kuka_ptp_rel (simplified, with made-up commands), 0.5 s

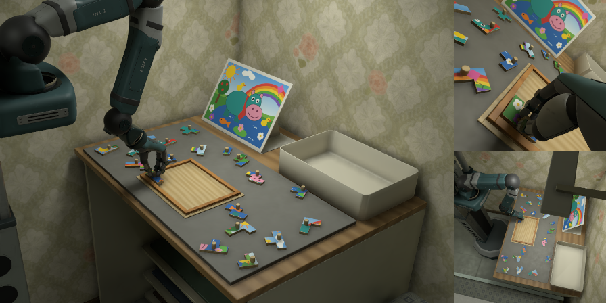R joints -9 70 134 -61 2, 387 70 47, 0 2 -100, 99 13 0, 4, tips 15 37 125, 21 57 125, 4 56 125. Torso joints 808. Camera -152 -1271 850, 46 77 -45, 86 -50 2

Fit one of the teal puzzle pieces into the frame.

PTP_REL {A1 -0.46, A2 1.22, A3 -0.65, A4 -0.54, A5 0.03}
GRIP(0.0)
